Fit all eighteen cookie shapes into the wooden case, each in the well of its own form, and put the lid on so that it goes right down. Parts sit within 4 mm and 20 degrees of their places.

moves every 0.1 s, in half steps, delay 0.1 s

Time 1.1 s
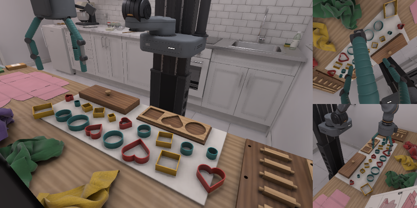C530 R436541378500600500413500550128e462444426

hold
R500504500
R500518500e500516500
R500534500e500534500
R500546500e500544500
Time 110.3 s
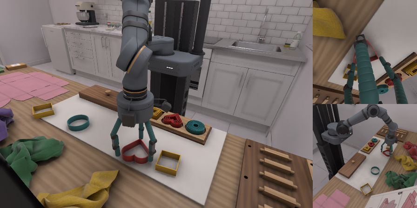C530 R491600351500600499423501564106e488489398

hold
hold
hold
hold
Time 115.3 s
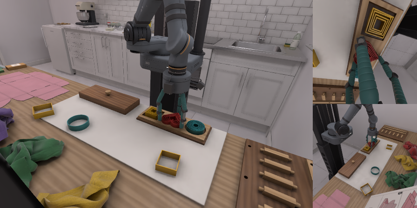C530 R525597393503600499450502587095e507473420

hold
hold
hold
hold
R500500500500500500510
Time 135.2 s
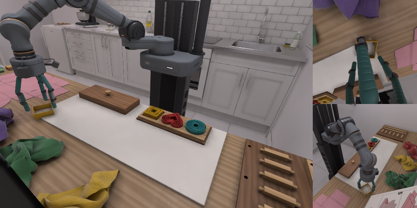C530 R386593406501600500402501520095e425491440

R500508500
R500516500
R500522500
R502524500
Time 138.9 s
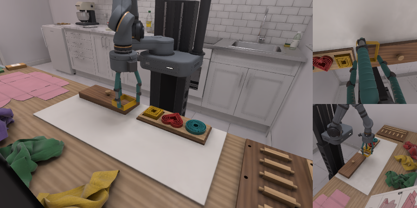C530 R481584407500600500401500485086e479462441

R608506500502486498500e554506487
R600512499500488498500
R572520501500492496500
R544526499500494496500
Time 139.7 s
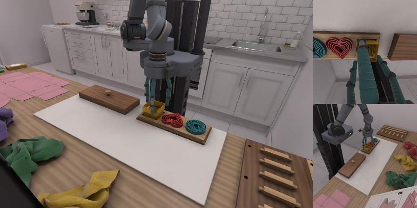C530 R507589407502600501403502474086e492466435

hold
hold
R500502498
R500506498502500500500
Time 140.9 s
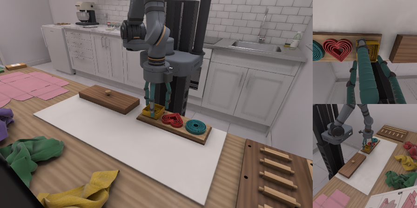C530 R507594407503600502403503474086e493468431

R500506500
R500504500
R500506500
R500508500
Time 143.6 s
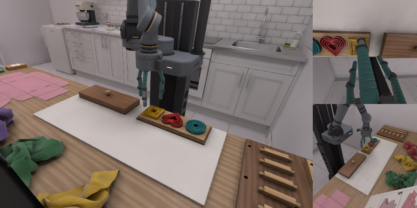C530 R494583413502600501403502475082e482460447

R407498551500502502461e449500561
R407500553e453504559
R407500553e455502555
R407500549
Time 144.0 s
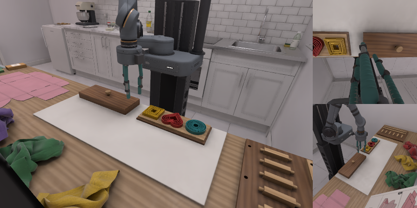C530 R474583425502600500403502476046e471461460

R407500549500502502500
R411502547
R421504543500502504500
R440508533
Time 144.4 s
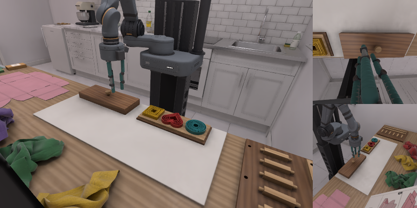C530 R455583435502600500403502477039e463461468

R460512521
R478508510500500502500
hold
hold
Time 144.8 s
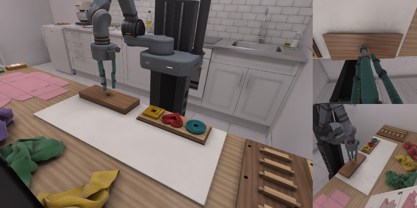C530 R447585439501600500403501477039e460461469

hold
hold
R500510500
R500520498502500500500
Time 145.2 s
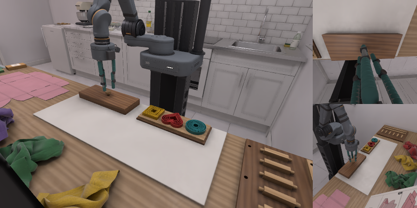C530 R447585439500600500403500477039e460462468

R500528498
R500532498
R500526502
R500516502
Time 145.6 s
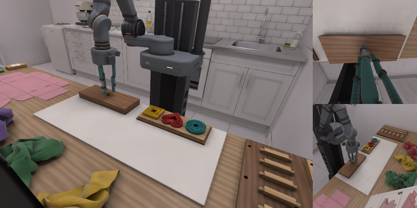C530 R447591439500600501403501477039e458465463

R500508500
hold
hold
R500500500500500500480
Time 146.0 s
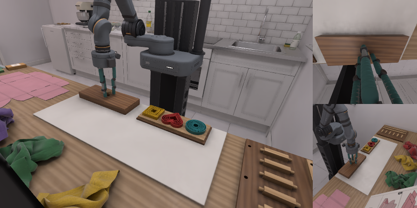C530 R447592439500600501403501477039e458465462

hold
hold
hold
hold
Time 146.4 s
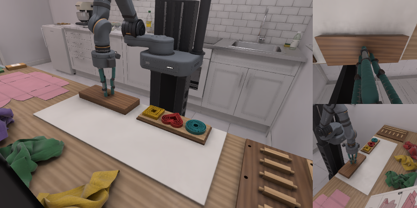C530 R447592439500600501403501477027e458465462

hold
hold
hold
R500474500
R506448496
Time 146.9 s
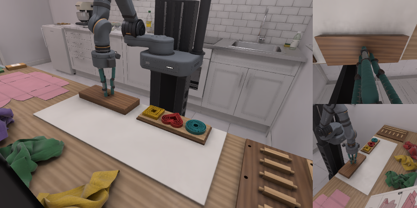C530 R447592439501600501403501477027e458464463

R528434482
R552438467
R573458451
R585480443
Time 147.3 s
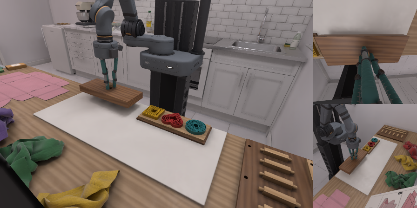C530 R455579434500600501403500477027e467459468

R589494441
R589498441
R589500441498500498500
R591500441e535510457
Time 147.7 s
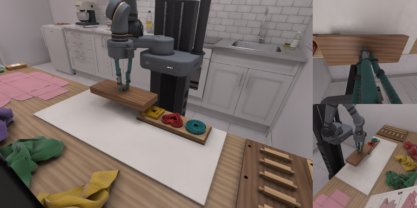C530 R474578421500600501403500477027e474459458

R591500441e541518455
R589500443
R589498441
R589500439
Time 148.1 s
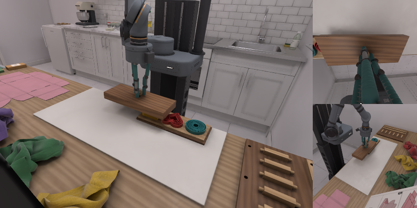C530 R493578409500600501403500477027e483462447

R589500441
R587500443
R583504445
R575510449
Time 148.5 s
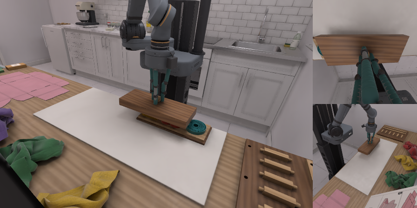C530 R512578396500600501403501477027e494466435

R557518463
R534524478
R514516490
hold
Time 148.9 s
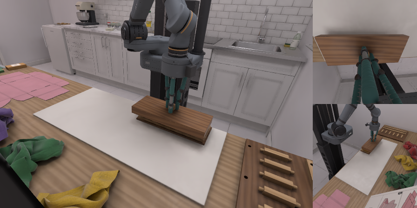C530 R523582389500600501403501477027e500470428

hold
hold
R508500516
R516502530
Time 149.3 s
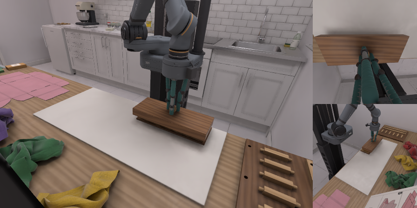C530 R523582389501600500403501477027e500470429

R516504530
R510508520
R504516506
R500522502
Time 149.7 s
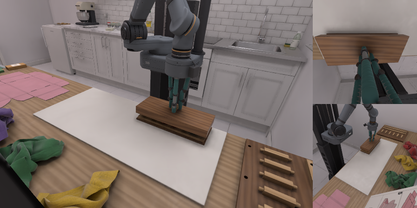C530 R526584394501600500403501477027e502470430

R500514500
hold
hold
R500500500
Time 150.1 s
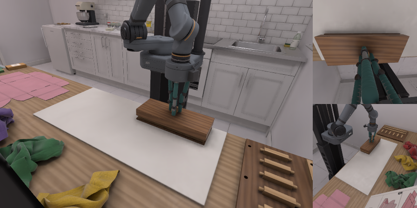C530 R526587394501600500403501477027e503471429

R500504500
R500506500
R500506500
R500506500
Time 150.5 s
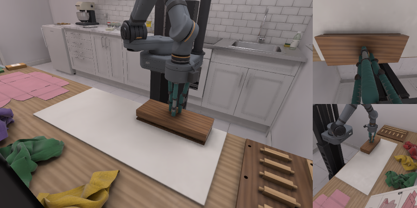C530 R526588394501600500403501477027e503472429

R500508502
R500510502
R500508500
R500506498
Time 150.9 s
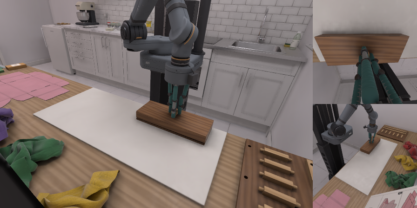C530 R526590395501600500403501477027e504473428

hold
hold
R500498500
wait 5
R500500500500500500516
hold
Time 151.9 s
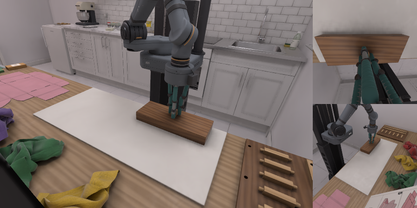C530 R526590394501600500403501477027e504473428

hold
hold
hold
hold
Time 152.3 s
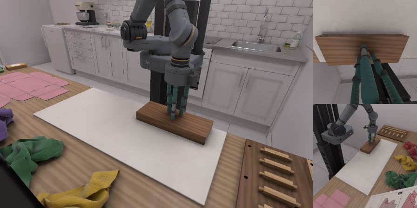C530 R526590394501600500403501477043e504473428

R500492502
R500478500
R500458500
R500438500
R500422500
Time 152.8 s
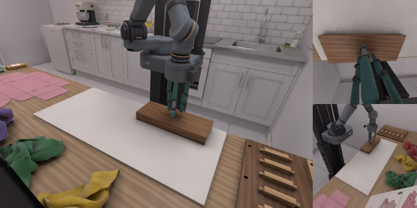C530 R526584394501600500403501477043e501469432

R500414500
R500420500
R500436500
R500458500
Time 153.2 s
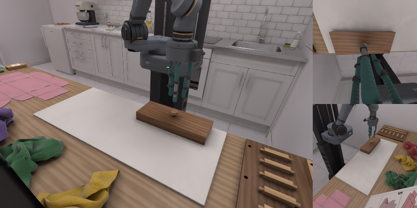C530 R526567394501600500403501477043e497462438

hold
hold
R500500500
hold
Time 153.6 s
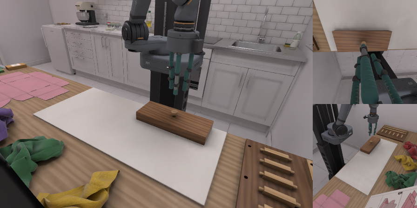C530 R526563394501600500403501477043e497462438

hold
hold
hold
hold
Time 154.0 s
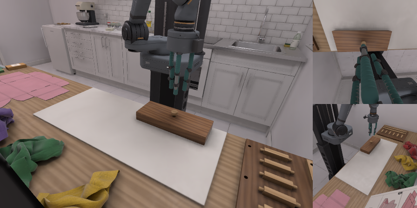C530 R526563394501600500403501477043e497462438

hold
hold
hold
hold
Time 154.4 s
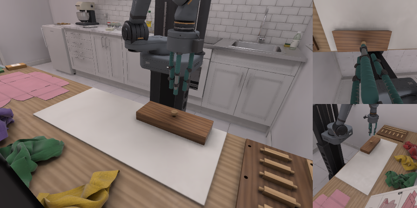C530 R526563394501600500403501477043e497462438

done
